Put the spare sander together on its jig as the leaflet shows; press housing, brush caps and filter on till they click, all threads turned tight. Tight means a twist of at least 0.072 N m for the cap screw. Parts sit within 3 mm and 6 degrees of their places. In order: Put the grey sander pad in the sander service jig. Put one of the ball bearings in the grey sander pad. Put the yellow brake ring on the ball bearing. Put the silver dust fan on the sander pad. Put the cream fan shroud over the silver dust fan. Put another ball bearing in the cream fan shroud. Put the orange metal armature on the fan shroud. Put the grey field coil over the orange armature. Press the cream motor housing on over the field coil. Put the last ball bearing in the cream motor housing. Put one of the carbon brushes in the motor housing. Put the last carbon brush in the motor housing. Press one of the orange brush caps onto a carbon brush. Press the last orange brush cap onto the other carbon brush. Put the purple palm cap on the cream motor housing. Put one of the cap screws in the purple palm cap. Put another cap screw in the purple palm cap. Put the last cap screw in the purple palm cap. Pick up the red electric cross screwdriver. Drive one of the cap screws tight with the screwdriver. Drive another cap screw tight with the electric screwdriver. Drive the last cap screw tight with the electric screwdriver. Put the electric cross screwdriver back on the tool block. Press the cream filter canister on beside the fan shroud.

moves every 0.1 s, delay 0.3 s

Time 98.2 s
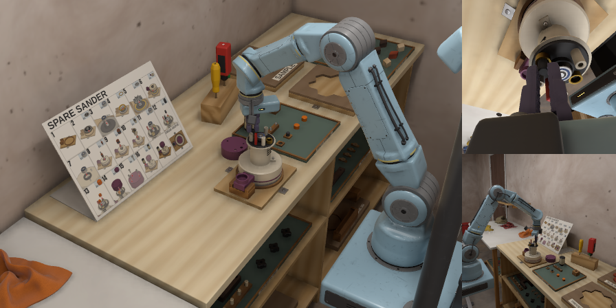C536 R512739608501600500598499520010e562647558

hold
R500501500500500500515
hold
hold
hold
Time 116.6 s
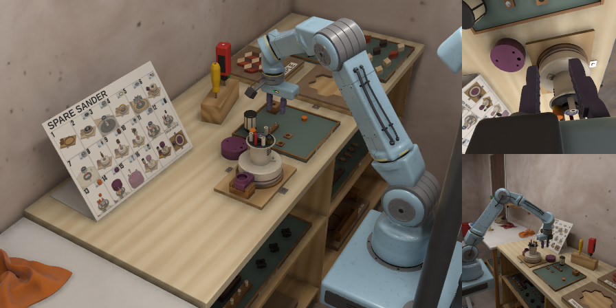C536 R531740640500600500584500445032e560655574

R527515542
R527518541
R525522539
R522528536
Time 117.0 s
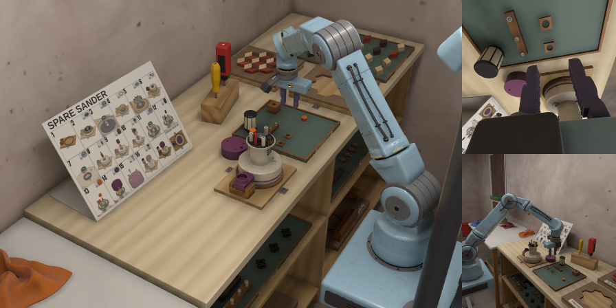C536 R543747659500600500584500445032e562663589

R519534530
R514535521
R507531511
R502521504
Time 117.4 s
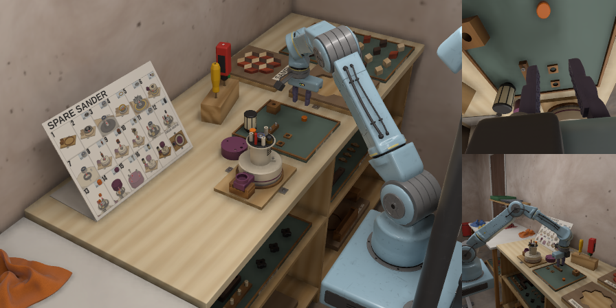C536 R553758675500600500584500445032e565675603

hold
R500501500
hold
hold
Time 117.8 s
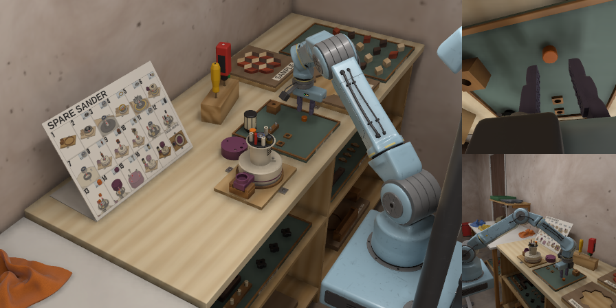C536 R556769679500600500584500445032e565680607

R501509499
R501516498
R501514498
R502505498
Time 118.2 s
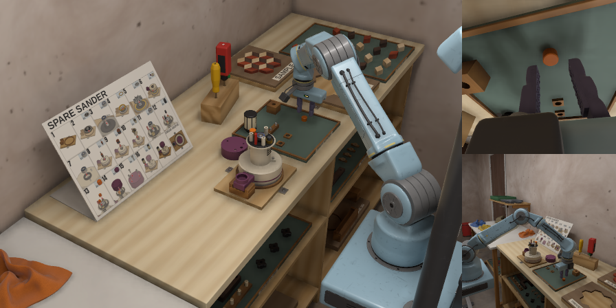C536 R556769679500600500584500445032e565681607

hold
hold
hold
R500500500500500500468
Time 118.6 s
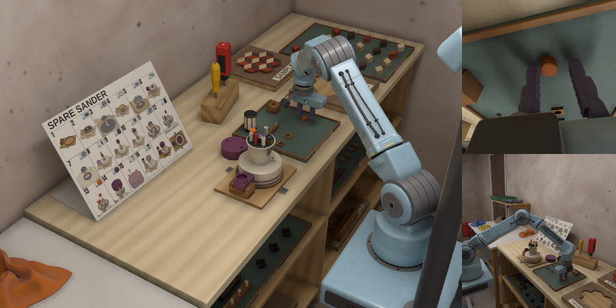C536 R557774679500600500584500445032e565682608

hold
hold
hold
hold
hold
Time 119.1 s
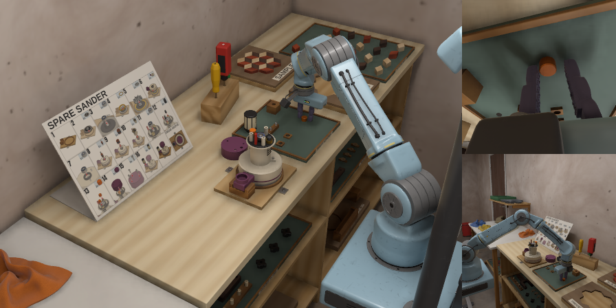C536 R557774679500600500584500445018e565682608

R500494499
R500483499
R498470495
R494460488
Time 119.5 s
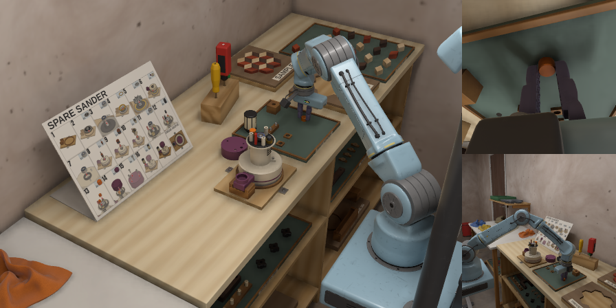C536 R557774678500600500584500445018e565681608

R490458478
R486462469
R483470462
R482477458
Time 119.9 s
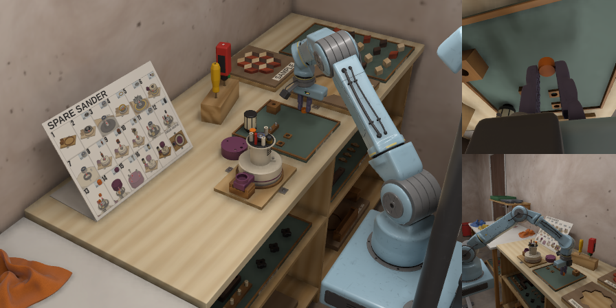C536 R555760675500600501584500445018e565671600

R480482455
R479484455
R479485454
R480485454
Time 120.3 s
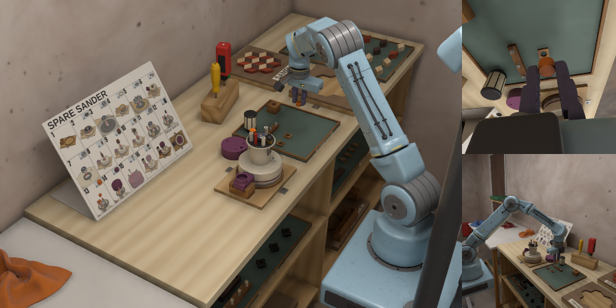C536 R548747658500600501584501445018e564659584

R480485454
R479486454
R479486454
R480485455
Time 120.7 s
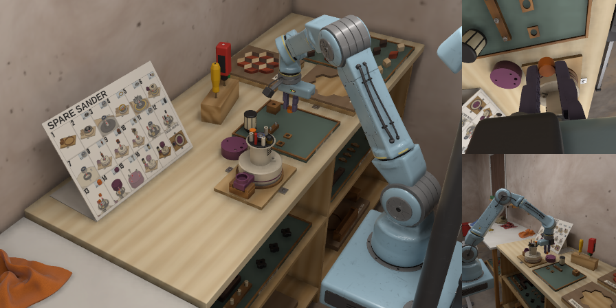C536 R539741638500600501584501445018e564650568

R480487454
R479490453
R482497460
R487505472
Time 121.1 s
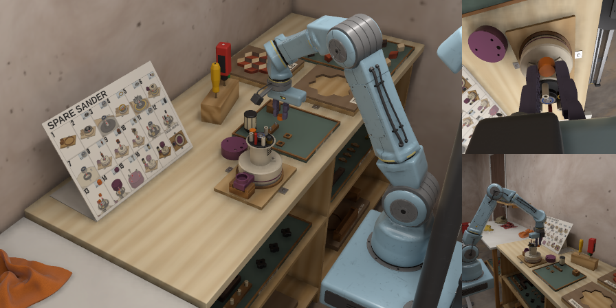C536 R529734618500600501584500445018e568644555

R493508485
R497505494
hold
hold
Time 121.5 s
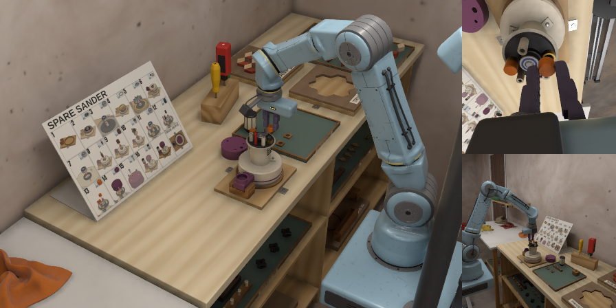C536 R522734603500600500584500445018e568642549

R500500500
R500501500
R500502500
R500504500
R501504499
R500504499
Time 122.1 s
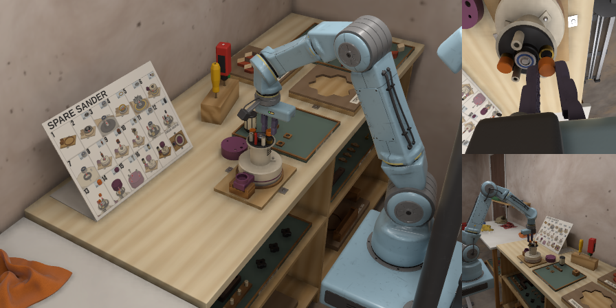C536 R522735602500600500584500445018e568642549

R500504500
R500505500
R500505500
R500505500
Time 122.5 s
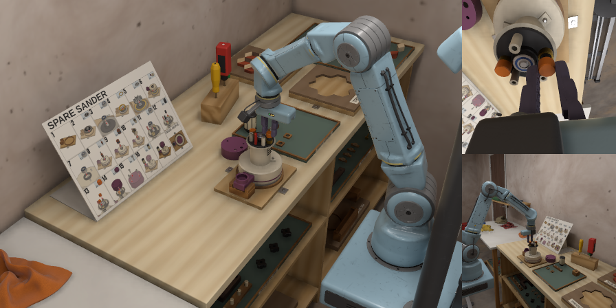C536 R522737602500600500584500445018e567643549

R500504500
R500504500
R500506500
hold
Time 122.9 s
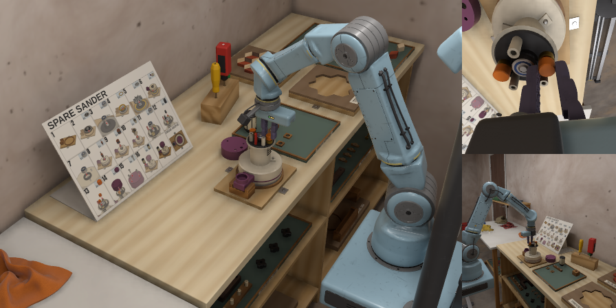C536 R522739602500600500584500445018e567643549

hold
R500503500
R500501500
R500500500
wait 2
R500500500500500500540
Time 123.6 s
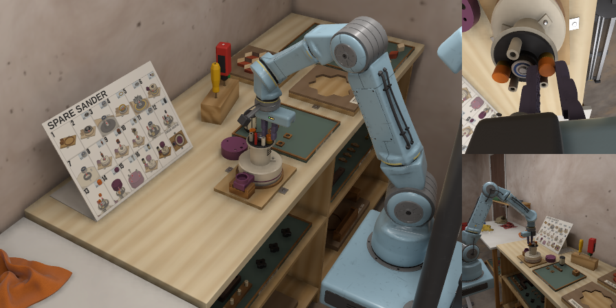C536 R522739602500600500584500445018e567643549

R500500500500500500540
R500500500500500500540
R500500500500500500540
R500500500500500500530
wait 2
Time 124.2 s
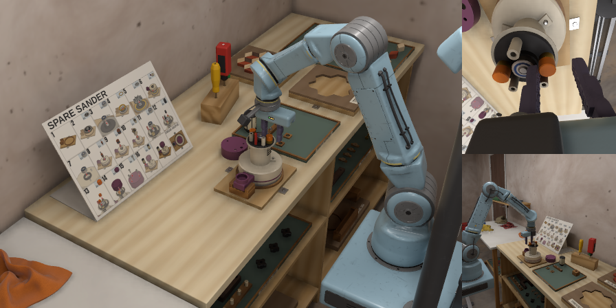C536 R522739602500600500584500445049e566643549

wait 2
R499500500
R499494501
R499483502500501500500
R496477509500502500500
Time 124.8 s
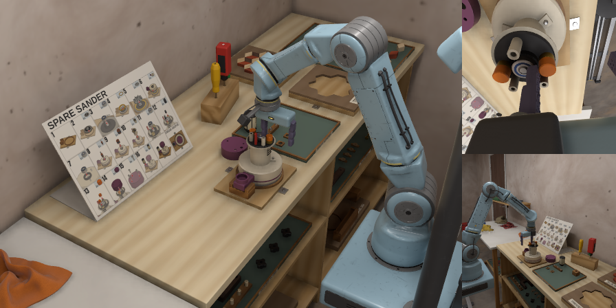C536 R522739602500600500584500445072e566643550

R490478521500503500500
R485488533500503500500
R481501541500504500500
R479512545500504500500
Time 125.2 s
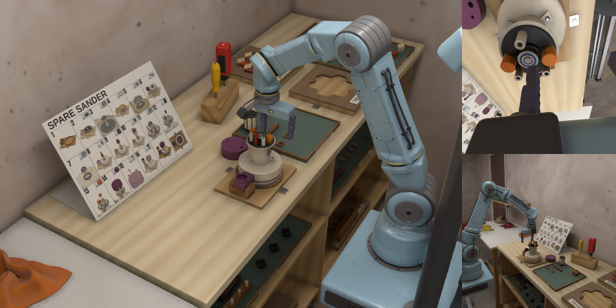C536 R521732605500600500583500444072e567643550

R479518545500504500500
R480521544500504500500
R480524542500504501500
R481529539500504501500
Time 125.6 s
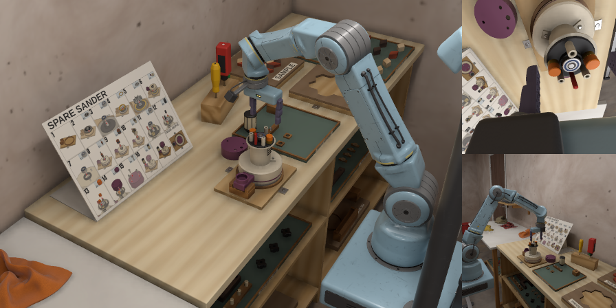C536 R513733623500600500579500439072e554653562

R484534535500504500500
R487541529501504500500
R491546521501504501500
R494543512500504501500
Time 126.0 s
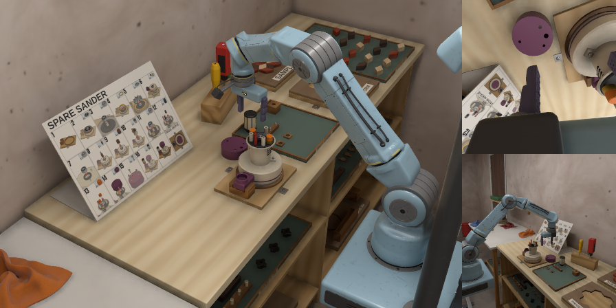C536 R505744640500600499575499434072e544668577

R496536506
R498523502501501500500
R500510500501501500500
hold
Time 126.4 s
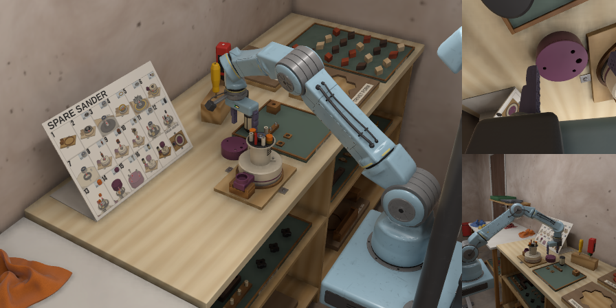C536 R501762648500600499572499430072e538680584

hold
hold
R499508500
R498516500
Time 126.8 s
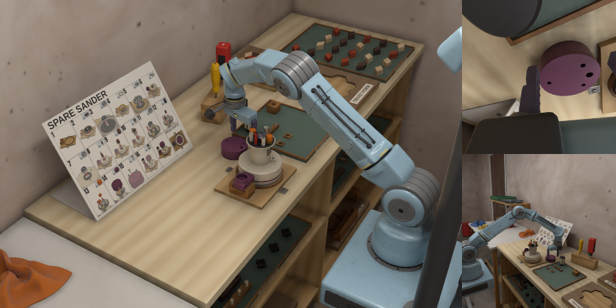C536 R501766649500600500571500429072e538681584

R496518498
R494514495
R490508494
R485503494500499500500
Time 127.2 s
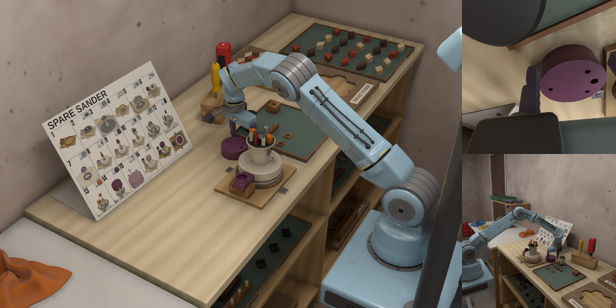C536 R500772648500600500571500429072e536683585

R477500492500498500500
R472500489
R469500485500499500500
R467500482
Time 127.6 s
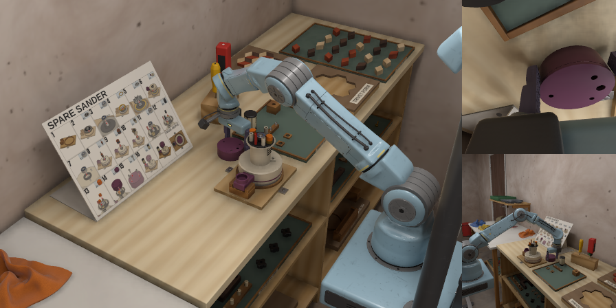C536 R493774645500600500572500430072e533687584

R468500477
R471501474
R475500471
R478500468500498500500
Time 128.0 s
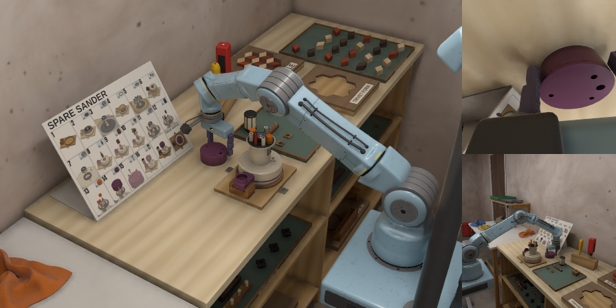C536 R479774638500600500572500431072e527691579

R481499465500494500500
R484499463500490501500
R487500462500485501500
R489500461500481500500
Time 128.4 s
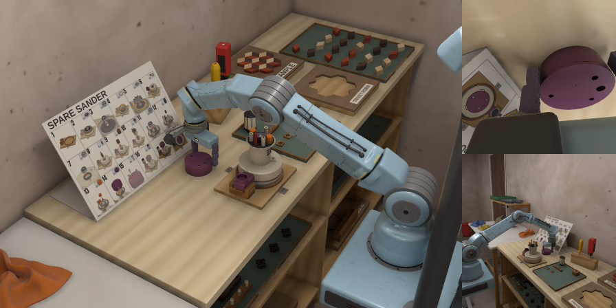C536 R469774624500600500575500434072e523691571

R492500460500480499500
R497500461500481500500
R500500460500482500500
R503500460500485500500
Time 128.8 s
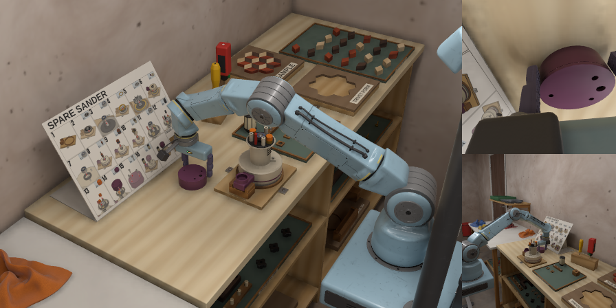C536 R464774607500600500590500455072e522686561

R506500460500488500500
R510500460500490500500
R511499461499492500500
R512499462499494499500
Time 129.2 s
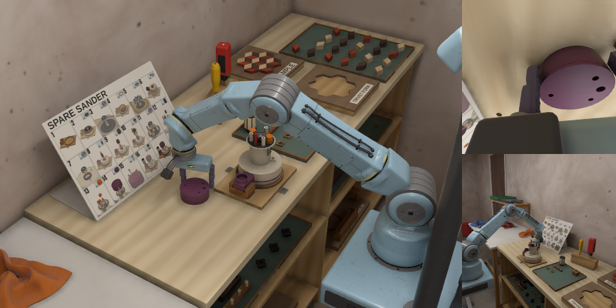C536 R465774590500600500597501478072e524679552

R514500464500496499500
R515501463
R516500464
R516500464
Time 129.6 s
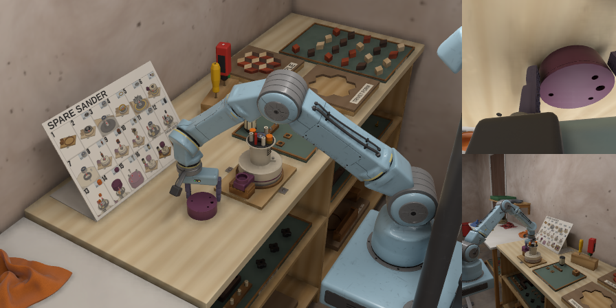C536 R471774573500600500599500487072e527671543

R516500466500502500500
R516500465500505500500
R516499466500507500500
R516500466500509500500
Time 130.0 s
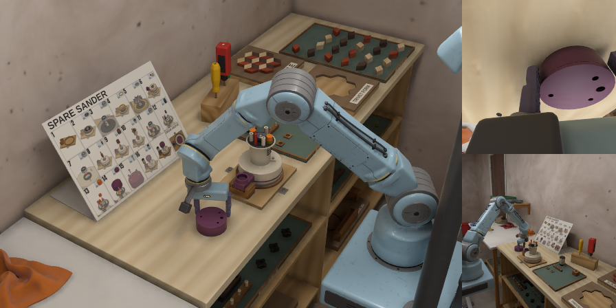C536 R478774557500600500599500486072e532666534

R516500466499513500500
R515500466499515500500
R513500467500518499500
R511500467500519499500
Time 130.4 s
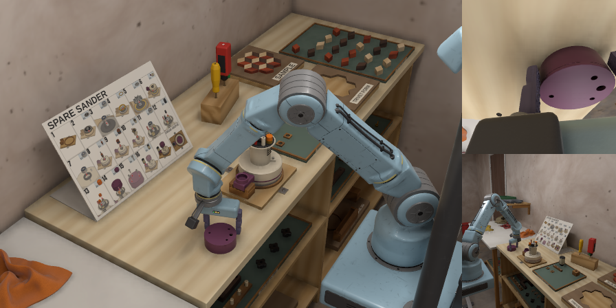C536 R484774542499600500596501472072e536662524

R508500468500518500500e508497478
R505500472500516500500e506499481
R502500477500512500500
R501500483500507500500
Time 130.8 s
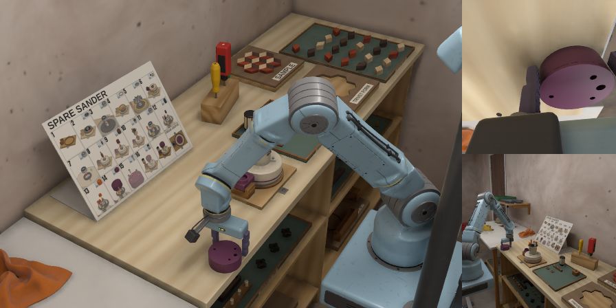C536 R489774528500600500585500447072e540660513

R500500492
hold
hold
hold
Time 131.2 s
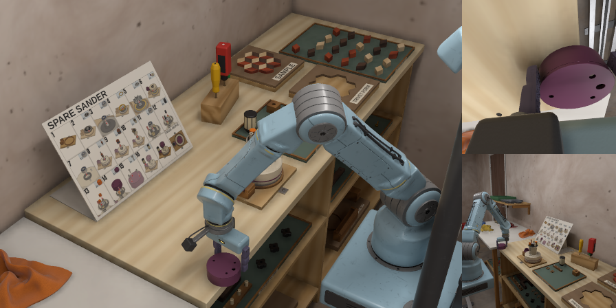C536 R490773521500600500578500437072e541660507

R501499501
R502497502
R502489502500497500500
R502483501500492499500
R504482501499482498500
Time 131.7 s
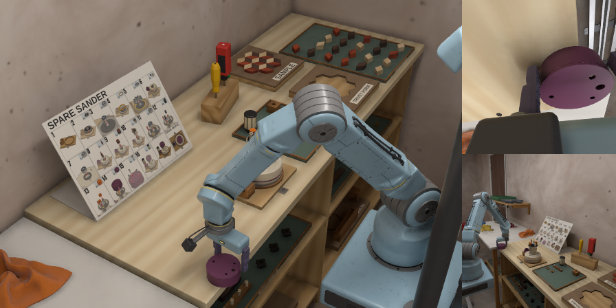C536 R490773521500600500578500437072e542660508

R507485501498472496500
R512489500497468491500
R515493499497469487500
R516495498498469485500
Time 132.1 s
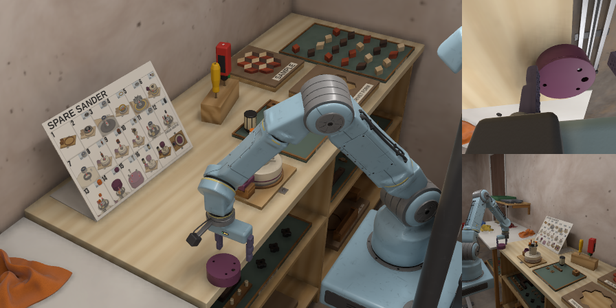C536 R492766522503600499591497460072e546655512

R518497497499469484500
R517499496501469484500
R516501495503469485500
R514502494506469486500
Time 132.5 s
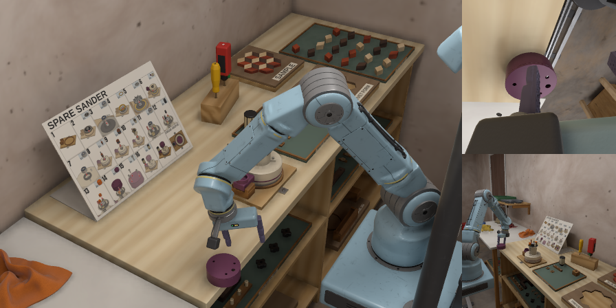C536 R499763521524597502597476506072e544656515

R514502493507469486500
R512503493509469487500
R510504494510469488500
R509505493512469489500
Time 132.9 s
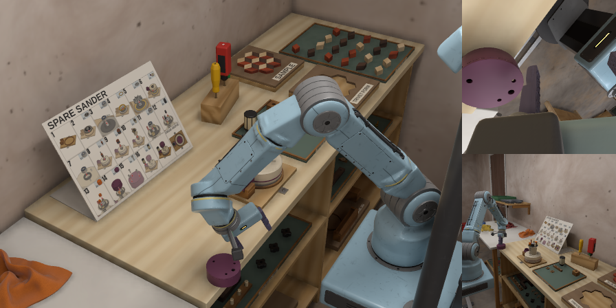C536 R506764518539589524576454546072e542659509

R507506493513469491500
R506506492514469493500
R504506492514469494500
R503507491515469496500
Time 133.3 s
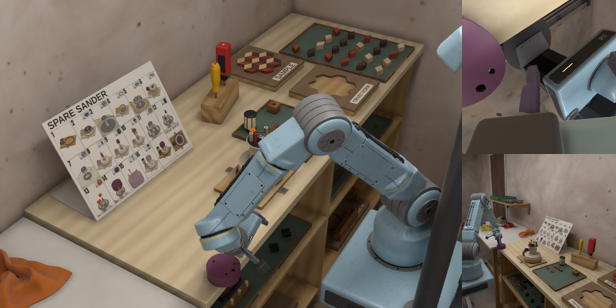C536 R509766516534576556540435564072e542663497

R501507491516469498500
R500508490516469500500
R498508490516469501500
R497508489515468503500
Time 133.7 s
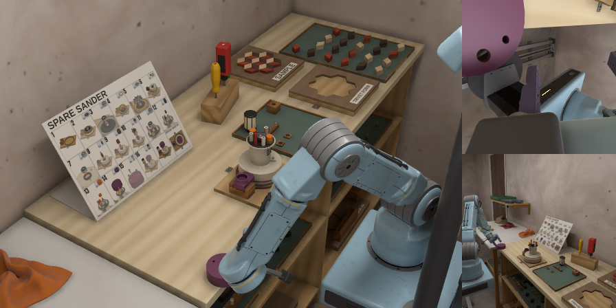C536 R510768512507559581505419558072e547668482

R496509488514468505500
R496509487514469507500
R495509487513469509500
R495509488512469510500
